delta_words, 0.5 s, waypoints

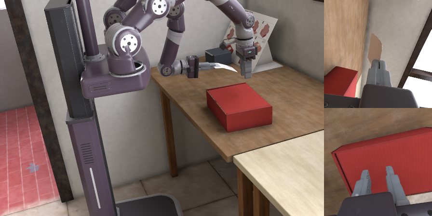R 284 588 1482, 2 100 0, 16 -1 -99, 30. L 167 608 1676, 97 13 20, 12 -99 3, 0. Base. Camera 754, -5 43 90, 99 11 0

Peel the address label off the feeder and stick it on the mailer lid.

R right 0 L right 13 up 3 near 122 cw 2 tipleft 2 close 1 B500500500
